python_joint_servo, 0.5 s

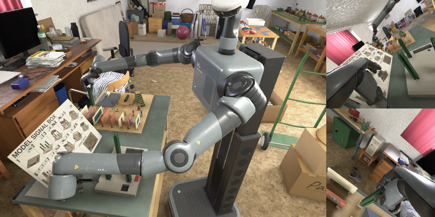R joints 45 58 -40 49 61 -46 20, 694 -581 177, 1 0 -100, 94 -35 1, 13, tips 17 31 123, 25 62 125, 6 60 125, -13 41 58. L joints 53 26 -24 47 91 -76 -76, 683 126 154, 3 -27 -96, -13 95 -27, 96, tips 17 13 122, 29 -106 123, 6 -107 125, -18 -107 121. Torso joints 737. Base. Camera 475 682 829, -20 -80 -57, -97 23 1
right.servo_j([0.783, 1.019, -0.705, 0.853, 1.070, -0.796, 0.342])
right.gripper.move(0.013)
right.move_thumb(0.017, 0.031, 0.123)
right.move_index(0.025, 0.062, 0.125)
right.move_middle(0.006, 0.060, 0.125)
right.move_ring(-0.013, 0.041, 0.058)
left.servo_j([0.920, 0.446, -0.410, 0.820, 1.589, -1.325, -1.328])
left.gripper.move(0.096)
left.move_thumb(0.017, 0.013, 0.122)
left.move_index(0.029, -0.106, 0.123)
left.move_middle(0.006, -0.107, 0.125)
left.move_ring(-0.018, -0.107, 0.121)
torso.move(0.737)
base.move(0.000, 0.000, 0.000)

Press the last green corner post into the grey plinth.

right.servo_j([0.732, 1.144, -0.701, 1.095, 1.049, -0.873, 0.488])
right.gripper.move(0.000)
right.move_thumb(0.021, 0.062, 0.110)
right.move_index(0.024, 0.045, 0.119)
right.move_middle(0.006, 0.044, 0.117)
right.move_ring(-0.013, 0.042, 0.057)
left.servo_j([0.915, 0.449, -0.410, 0.828, 1.589, -1.325, -1.324])
